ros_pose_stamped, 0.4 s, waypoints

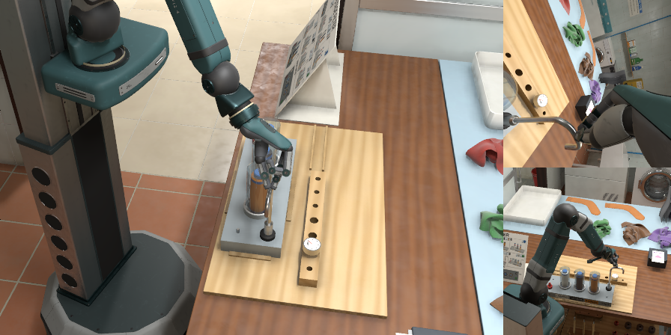R 583 -150 241, 18 -46 -87, 95 30 4, 0, tips 15 41 125, 17 53 126, 7 43 74. Base. Camera 923 -1009 1096, -31 68 -66, 90 43 3
pose: {position: {x: 0.5833, y: -0.1500, z: 0.2406}, orientation: {x: 0.577, y: 0.775, z: -0.136, w: 0.218}}
gripper: {position: 0.0000}
thumb: {thumb_x: 0.0154, thumb_y: 0.0406, thumb_z: 0.1248}
index: {index_x: 0.0169, index_y: 0.0529, index_z: 0.1260}
middle: {middle_x: 0.0067, middle_y: 0.0434, middle_z: 0.0738}
base: {forward: 0.0000, left: 0.0000, turn_left: 0.000}

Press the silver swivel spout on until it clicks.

pose: {position: {x: 0.5834, y: -0.1508, z: 0.2300}, orientation: {x: 0.577, y: 0.776, z: -0.135, w: 0.219}}
thumb: {thumb_x: 0.0167, thumb_y: 0.0561, thumb_z: 0.1191}
index: {index_x: 0.0196, index_y: 0.0372, index_z: 0.1202}
middle: {middle_x: 0.0067, middle_y: 0.0435, middle_z: 0.0692}
